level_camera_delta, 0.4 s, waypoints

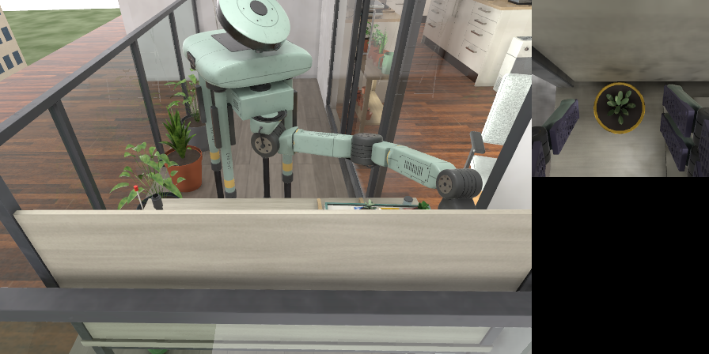R 417 684 474, -2 87 -49, -100 0 3, 72. Base. Camera 807, -2 59 80, 100 3 0

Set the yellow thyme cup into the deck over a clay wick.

R500543494500500500500
